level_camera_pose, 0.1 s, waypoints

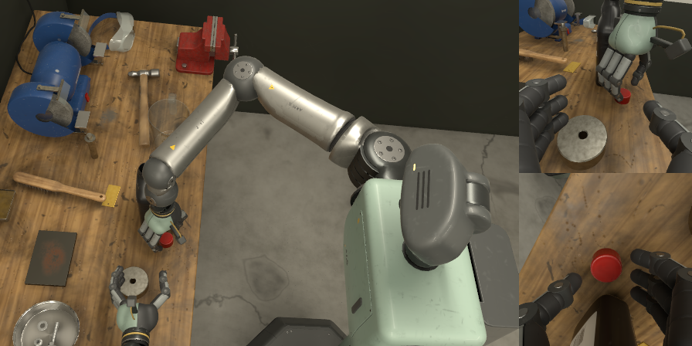R -97 1289 606, 1 100 0, -77 1 -64, 52, tips 0 -35 145, 23 34 147, 0 34 146, -23 35 146. L -138 1215 453, -6 22 97, 100 -1 6, 81, tips 0 51 145, 23 -49 147, 0 -49 147, -23 -48 147. Camera 1335, 10 84 53, 99 -12 0
R476822401501600500423501436052t500500500i500500500m500500500r500500500 L466804363494522597600499506081t500500500i500500500m500500500r500500500

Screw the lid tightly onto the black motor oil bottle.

R475827402499600501423500436054t500498501m500501500r500501500 L466804363494523597600499506082t500501500i500499500m500499500r500499500
